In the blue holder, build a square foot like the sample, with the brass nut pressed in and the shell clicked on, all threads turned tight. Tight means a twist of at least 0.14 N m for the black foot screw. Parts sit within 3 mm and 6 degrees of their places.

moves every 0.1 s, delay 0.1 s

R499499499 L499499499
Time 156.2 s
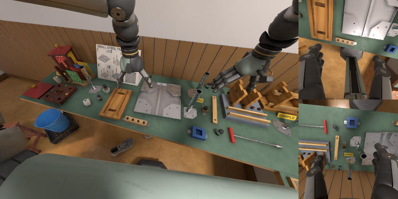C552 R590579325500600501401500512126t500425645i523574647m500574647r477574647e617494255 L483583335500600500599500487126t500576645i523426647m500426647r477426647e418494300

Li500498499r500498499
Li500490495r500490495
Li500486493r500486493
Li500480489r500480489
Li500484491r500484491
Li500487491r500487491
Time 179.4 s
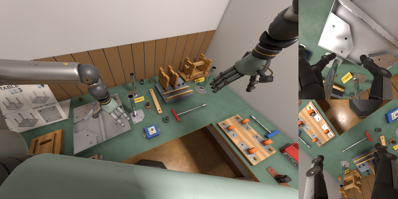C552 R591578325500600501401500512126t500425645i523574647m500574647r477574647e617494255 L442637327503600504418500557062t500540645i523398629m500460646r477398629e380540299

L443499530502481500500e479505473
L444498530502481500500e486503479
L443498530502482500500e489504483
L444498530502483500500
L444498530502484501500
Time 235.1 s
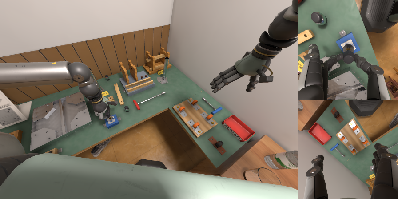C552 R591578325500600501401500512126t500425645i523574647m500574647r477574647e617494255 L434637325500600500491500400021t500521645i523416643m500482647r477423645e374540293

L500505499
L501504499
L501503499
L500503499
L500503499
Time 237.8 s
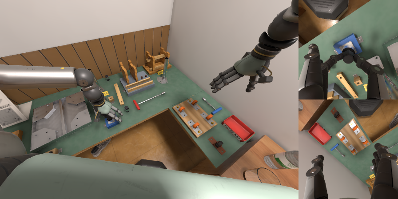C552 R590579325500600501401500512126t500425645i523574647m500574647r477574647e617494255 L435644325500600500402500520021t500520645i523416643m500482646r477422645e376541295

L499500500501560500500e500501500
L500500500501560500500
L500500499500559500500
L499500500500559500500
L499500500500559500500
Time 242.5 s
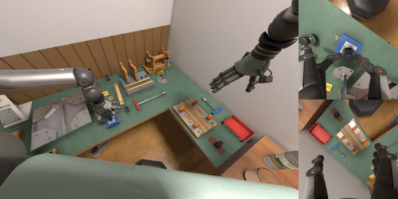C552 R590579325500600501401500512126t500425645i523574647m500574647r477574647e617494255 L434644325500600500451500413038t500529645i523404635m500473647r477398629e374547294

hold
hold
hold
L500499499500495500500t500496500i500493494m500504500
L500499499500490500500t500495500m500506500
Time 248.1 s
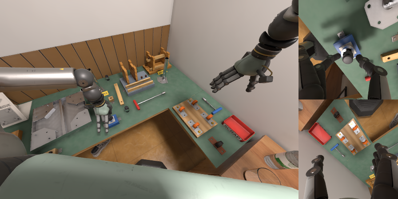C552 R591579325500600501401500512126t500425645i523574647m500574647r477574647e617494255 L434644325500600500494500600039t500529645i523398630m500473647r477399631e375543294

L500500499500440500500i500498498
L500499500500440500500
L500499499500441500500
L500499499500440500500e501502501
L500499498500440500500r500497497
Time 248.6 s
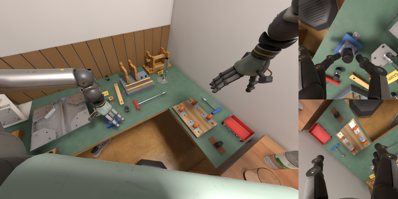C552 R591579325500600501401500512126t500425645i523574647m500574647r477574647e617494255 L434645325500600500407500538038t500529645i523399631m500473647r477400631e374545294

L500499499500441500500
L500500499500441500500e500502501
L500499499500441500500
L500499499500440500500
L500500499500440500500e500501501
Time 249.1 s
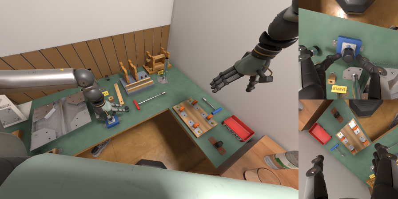C552 R591579325500600501401500512126t500425645i523574647m500574647r477574647e617494255 L434644325500600500426500433038t500529645i523399631m500473647r477400631e374546294

L500499499500445500500
L500499499500465500500
L500500498500487500500
hold
hold
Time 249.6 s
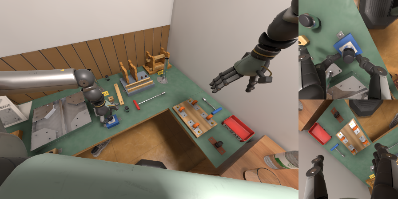C552 R591579325500600501401500512126t500425645i523574647m500574647r477574647e617494255 L434645325500600500481500402038t500529645i523399631m500473647r477400631e374548294

L500499499500495500500t500498500i500498498m500502500r500498498
L500498499500490500500t500495500m500506500
Lt500495500
Lt500495500i500498498m500506500r500497497
Lt500495500m500506500
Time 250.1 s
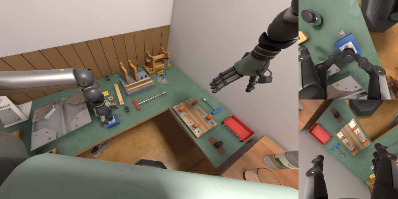C552 R591579325500600501401500512126t500425645i523574647m500574647r477574647e617494255 L434645325500600500490500401030t500525645i523400631m500478647r477401632e374548294

Lt500495500m500506500
L500500499500501500500t500495500m500501500
L500500499500505500500t500498499m500505498
L500500499500522500500t500492497i500500499m500514495r500499499
L500499500500541500500t500487495i500503502m500522491r500502502
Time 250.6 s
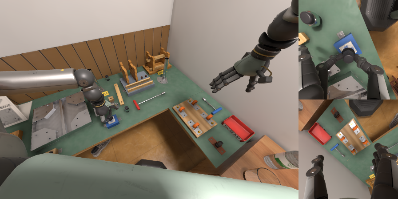C552 R591579325500600501401500512126t500425645i523574647m500574647r477574647e617494255 L434645325500600500482500402024t500522645i523400632m500480647r477401632e374548294

L500499500500552500500t500485495i500506505m500524490r500505504e500497501
L500499499500558500500t500485494i500505504r500506505
L500499499500560500500i500504503r500506504e500496501
L500499499500559500500i500503502r500505503
L500499499500559500500i500503502r500503502e503495503
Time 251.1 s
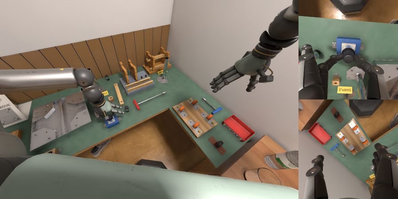C552 R590578325500600501401500512126t500425645i523574647m500574647r477574647e617494255 L434644325500600500407500463021t500521645i523408638m500482647r477409639e374546294

L500499499500560500500
L500499499500561500500t500486495i500502501r500498499
L500499499500560500500e502495502
L499499499500559500500i500503502
L499500500500561500500i500504502
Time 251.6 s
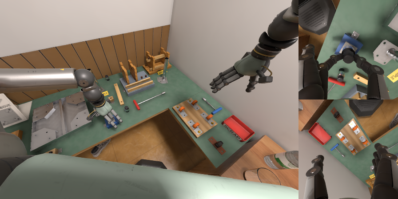C552 R590579325500600501401500512126t500425645i523574647m500574647r477574647e617494255 L434644325500600500426500568021t500521645i523412640m500482647r477412641e375545294

L500500500500560500500
L500500499501560500500e501496501
L499500499501560500500i500503501
L499499500500560500500i500504502
L499499500500560500500e502495502
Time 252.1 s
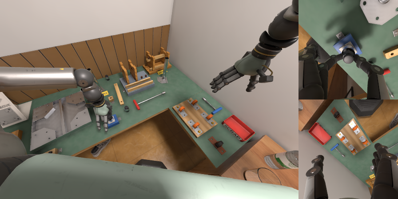C552 R590578325500600501401500512126t500425645i523574647m500574647r477574647e617494255 L434644325500600500529500596021t500521645i523417643m500482647r477412640e375543294

L500500499501560500500i500504502
L500500499501561500500
L500500499500560500500e502496502
L499499500500559500500
L499499500500560500500
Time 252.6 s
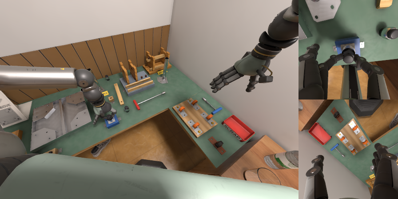C552 R591579325500600501401500512126t500425645i523574647m500574647r477574647e617494255 L434644325500600500599500515021t500521645i523421645m500482647r477412640e376541295

L500500499500560500500e502496502
L500500499500556500500e500502501
L500499499500536500500
hold
hold
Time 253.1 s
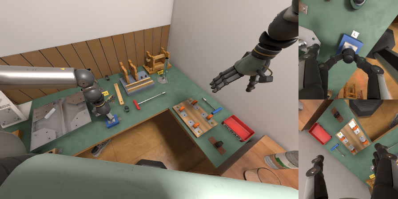C552 R591579325500600501401500512126t500425645i523574647m500574647r477574647e617494255 L434645324500600500575500434021t500521645i523421645m500482647r477412640e376541295

L500499499501500500500
hold
hold
Lt500489496i500501500m500518493
L500499500500499500500t500496499m500506498
Lt500501500i500499500m500499500
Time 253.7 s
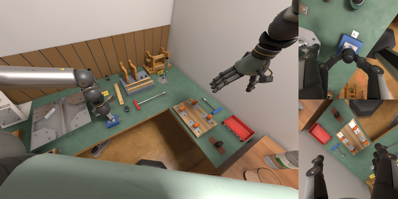C552 R591579325500600501401500512126t500425645i523574647m500574647r477574647e617494255 L434645324500600500575500434021t500521645i523422645m500482647r477412640e376541295

L500499499500497500500i500499500
L500500499500483500500t500501500
L500500499500468500500t500501500m500499500
L500499499500454500500t500503500m500497500
L500499499500444500500t500507500i500492496m500492500r500495497
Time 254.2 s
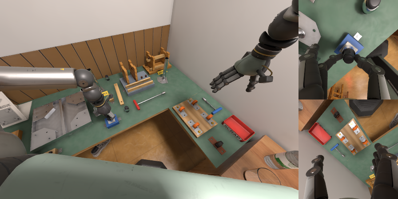C552 R591579325500600501401500512126t500425645i523574647m500574647r477574647e617494255 L434645325500600500593500463026t500524645i523421645m500479647r477412640e375542295

L501500500500441500500t500507499i500487492m500492499r500494496e500502501
L501500500500440500500t500507499i500483489m500495499r500489491
L501499499500440500500t500502500i500484489m500499500r500491493
L500499499500439500500t500499500i500489492r500491493e501502501
L500499499500439501500i500493494
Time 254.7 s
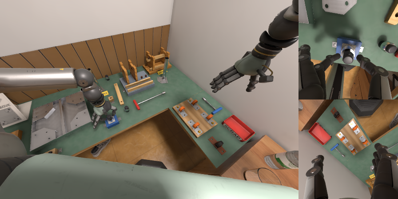C552 R591578325500600501401500512126t500425645i523574647m500574647r477574647e617494255 L435644325501600500575500566041t500531644i523403634m500472646r477402633e375544294

L500499499500440500500i500497497r500497497
L500500499500441500500i500496496
L500499499500440500500i500496496r500497497e501502501
L500499499500440500500
L500499499500439500500
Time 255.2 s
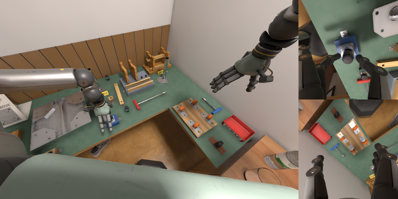C552 R591578325500600501401500512126t500425645i523574647m500574647r477574647e617494255 L435644325500600500473500596038t500529645i523401632m500473647r477400632e374545294

L500499499500440500500e500500501
L500499499500440500500
L500500499500441500500i500496496
L500500499500441500500
L500499499500440500500e501501501
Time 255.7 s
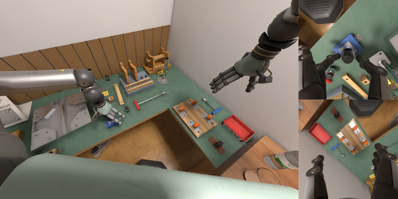C552 R591579325500600501401500512126t500425645i523574647m500574647r477574647e617494255 L434645325500600500401500517038t500529645i523402633m500473647r477400631e374548294

L500499499500440500500
L500499499500441500500i500496496
L500499499500440500500
L500499499500439500500e501500501
L500500499500444500500i500494494
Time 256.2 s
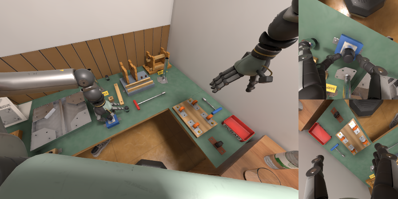C552 R591579325500600501401500512126t500425645i523574647m500574647r477574647e617494255 L434645325500600500442500419038t500529645i523402633m500473647r477400631e374549293

L501499499500465500500
L500499498500487500500
L500499499i500496496
hold
L500499499500500500500m500502500r500498498
L500499499500495500500t500496501m500505500
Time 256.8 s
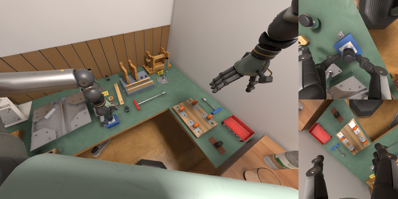C552 R591579325500600501401500512126t500425645i523574647m500574647r477574647e617494255 L434645325500600500481500402038t500529645i523401633m500473647r477400631e374549293

L500499500500490500500m500505500
Lt500496500i500496496m500505500
Lt500495500m500505500r500497497
Lt500494500m500505500
Lm500505500
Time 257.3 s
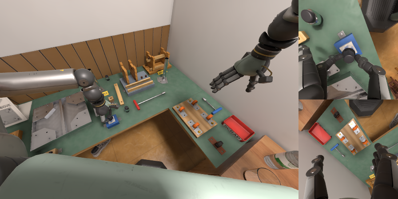C552 R591579325500600501401500512126t500425645i523574647m500574647r477574647e617494255 L434645325500600500490500401028t500525645i523402633m500479647r477401632e374550293

L501499499501501500500t500499500m500502500
L500499499501505500500t500495498i500497497m500509497r500497498
L500500499500522500500t500489496i500499500m500517493r500501500
L500500499500540500500t500485494i500503502m500523490r500504503
L500499499500552500500i500505504r500506505e502495502
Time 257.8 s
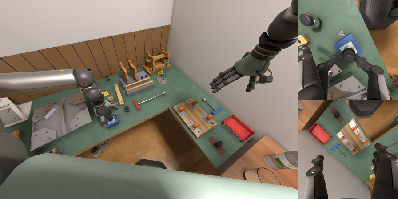C552 R591579325500600501401500512126t500425645i523574647m500574647r477574647e617494255 L434645325500600500475500403022t500522645i523402634m500482647r477400632e374550293

L500499499500558500500t500485494i500506505m500522490r500506505
L500499499500560500500t500485495i500507505r500507505
L500499499500560500500r500506504
L500499499500560500500r500506504e501495502
L500499499500561500500i500504502r500506504
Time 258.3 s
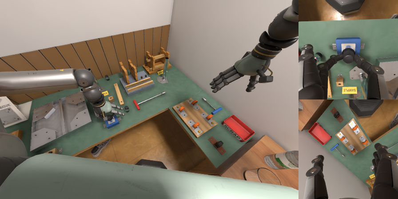C552 R590579325500600501401500512126t500425645i523574647m500574647r477574647e617494255 L434645325500600500404500473021t500521645i523410639m500482646r477409639e374548293

L500499499500560500500
L500499499500559500500i500504502
L499499499500560500500i500505503r500501500e502495502
L499499499501560500500
L500499500501560500500
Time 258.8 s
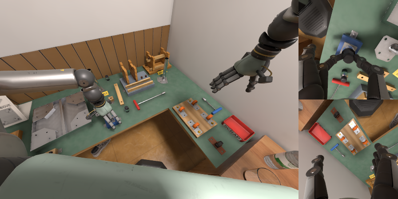C552 R591579325500600501401500512126t500425645i523574647m500574647r477574647e617494255 L435645325501600499434501575021t500521645i523415642m500482646r477415643e374547294

L500500500501559500500r500503501
L499500500500559500500r500504502e503495503
L499499499500561501500
L500499500501560500500r500505502
L500500499501559500500
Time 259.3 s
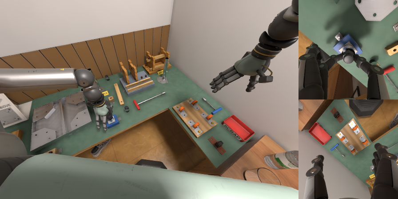C552 R590579325500600501401500512126t500425645i523574647m500574647r477574647e617494255 L434645325500600499539501592021t500521645i523418644m500482646r477419644e375545295

L500500499501559500500e502495502
L500500499500561500500
L500499500500560500500
L500499500500560500500
L500499499500559500500e501495501
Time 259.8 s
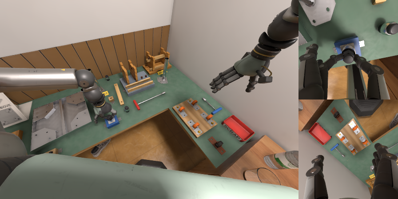C552 R591579325500600501401500512126t500425645i523574647m500574647r477574647e617494255 L434645325500600500600500504021t500521645i523419644m500482646r477423645e375544295

L499500499500557500500
L500499500500535500500
L500499499
L500499499500502500500
hold
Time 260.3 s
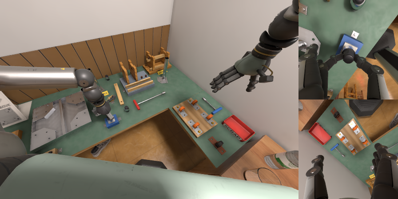C552 R591578325500600501401500512126t500425645i523574647m500574647r477574647e617494255 L434645325500600500576500435021t500521645i523419644m500482646r477423645e376542295

hold
L500499499501499500500t500489496m500517493
Lt500496499m500506498
L500499499500499500500t500501500m500499500
L499499499500496500500
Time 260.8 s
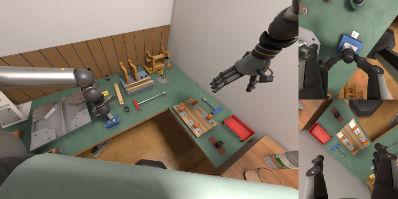C552 R591578325500600501401500512126t500425645i523574647m500574647r477574647e617494255 L434645325500600500576500435022t500521645i523419644m500482646r477423645e375542295

L500499500500483500500t500501500
L500500499500468500500t500501500m500499500e502500502
L500500499500455500500t500503500m500497500
L500499499500445500500t500506500i500493496m500493500r500492496
L500499499500440500500t500507500i500488493m500492500r500486492e501503501
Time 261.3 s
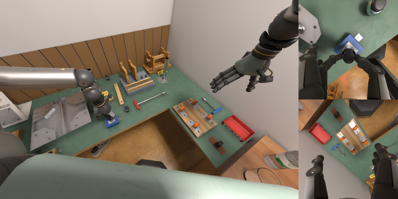C552 R591578325500600501401500512126t500425645i523574647m500574647r477574647e617494255 L434645325500600500596500473028t500524645i523419644m500479647r477423645e375542295

L501499500500441500500t500506500i500485490m500495500r500486492
L501499500500440500500t500502500i500487490m500498500r500487492
L500500499500440500500t500499500i500491493r500490493e501503501
L500500499500439501500i500493494m500501500r500492494
L500499499500440500500r500493495
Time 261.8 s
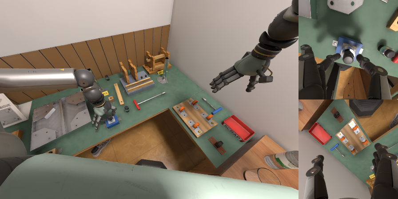C552 R591579325500600501401500512126t500425645i523574647m500574647r477574647e617494255 L434645325500600500567500574040t500530645i523405635m500472647r477405635e375545294

L500499499500441500500r500495496e500504500
L500499499500439500500i500496496r500497497
L501499499500440500500e502501502
L500499499500440500500r500497497
L500500499500440500500i500498498r500496496
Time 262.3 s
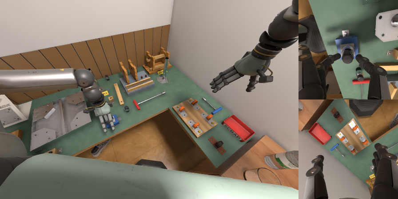C552 R591579325500600501401500512126t500425645i523574647m500574647r477574647e617494255 L435645325500600500461500592038t500529645i523401633m500473647r477401632e374546294

L499500499500440500500r500496496
L500499499500440500500r500496496e501500501
L500499499500440500500i500498498r500496496
L500499499500441500500r500496496
L500499499500440500500
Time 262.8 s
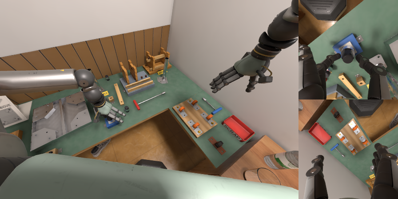C552 R591579325500600501401500512126t500425645i523574647m500574647r477574647e617494255 L434645325500600500400500506038t500529645i523403634m500473647r477401633e374548294

L500499499500440500500e501500501
L500500499500440500500
L500499499500439500500r500496496
L500499499500445500500
L500499499500465500500
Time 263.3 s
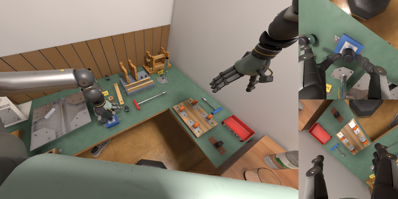C552 R591578325500600501401500512126t500425645i523574647m500574647r477574647e617494255 L434645325500600500452500413038t500529645i523405635m500473647r477402633e374549293

L500499499500487500500
Lr500496496
hold
L500499499500500500500t500498500i500493494m500502500
L501499499500497500500t500494500m500505500
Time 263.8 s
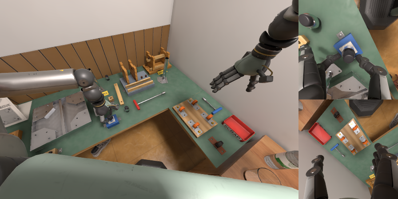C552 R591578325500600501401500512126t500425645i523574647m500574647r477574647e617494255 L434645325500600500482500402038t500529645i523405635m500473647r477402633e374550293

L501499499500493500500m500505500
Lt500494500m500505500
Lt500494500m500505500
Lt500494500m500505500
L500500499500501500500t500499500m500505500
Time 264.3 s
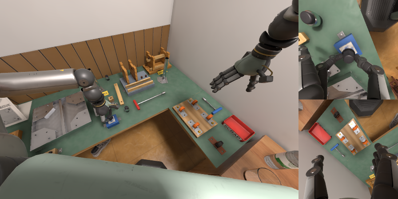C552 R591578325500600501401500512126t500425645i523574647m500574647r477574647e617494255 L434645325500600500488500401025t500522645i523400631m500480647r477402633e374550293

Lt500496498m500505498
L500500499500501500500t500491496i500501500m500513495r500498498
L500500499500502500500t500485494i500504503m500521491r500501501
L500499499501507500500t500484494i500506505m500522491r500504503e501496501
L500499499501527500500i500505504r500505504
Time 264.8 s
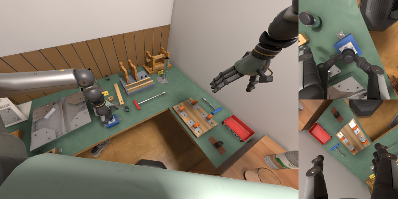C552 R591579325500600501401500512126t500425645i523574647m500574647r477574647e617494255 L434645325500600500485500401021t500521645i523405635m500481646r477404635e374550293

L500499500500548500500i500504503r500505504
L500499500500557500500r500505504
L500499500500559500500i500503502m500522491e502496502
L500499499500560500500
L500499499500561500500
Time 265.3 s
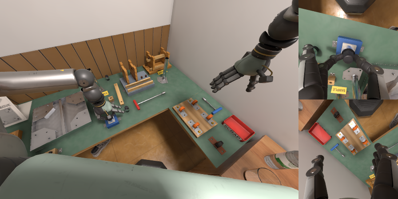C552 R591578325500600501401500512126t500425645i523574647m500574647r477574647e617494255 L434644325500600500412500452021t500520645i523410639m500481646r477411640e374548294

L500499499500560500500e502497502
L500499499500561500500i500502501
L500499499500560500500
L500499499500560500500e501495502
L500499499500560500500i500503502
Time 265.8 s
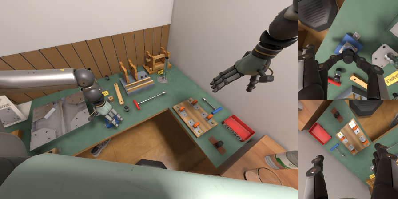C552 R590578325500600501401500512126t500425645i523574647m500574647r477574647e617494255 L434645325500600500419500559021t500520645i523413641m500481646r477412641e374547294

L500499500501559500500
L500500499501560500500e503497502
L500499499500561500500
L500499499500560500500i500499499
L500499500500559500500
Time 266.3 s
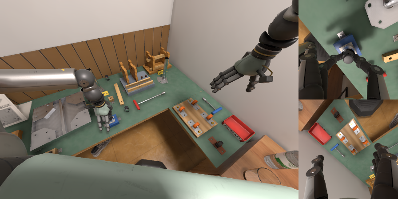C552 R591579325500600501401500512126t500425645i523574647m500574647r477574647e617494255 L435645325500600500519500598021t500520645i523415643m500481646r477412641e375545294

L500499499501559500500e501495501
L500499499501561500500i500502501
L500499499500559500500
L500499500500555500500e502496502
L500499500500535500500i500503501
